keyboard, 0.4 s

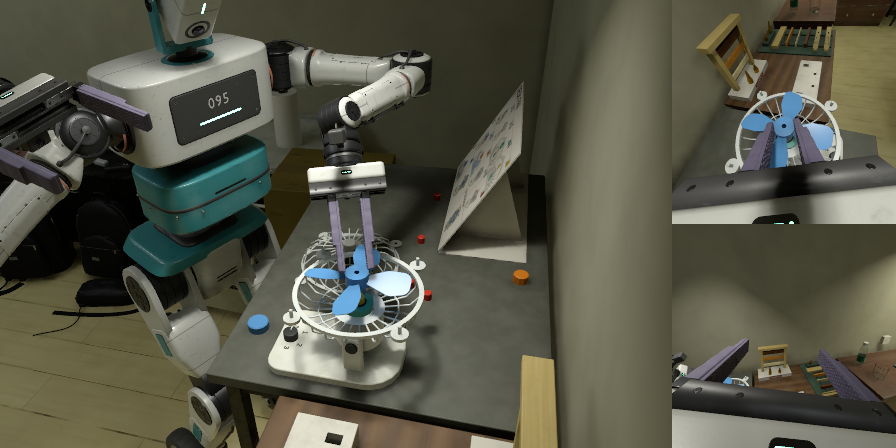R -296 272 609, 85 15 -50, -52 14 -84, 128. L -1 567 751, 6 72 -69, -100 0 -8, 36. Base. Camera 773, -3 54 84, 100 6 0

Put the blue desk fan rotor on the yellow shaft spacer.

L> f11 x10
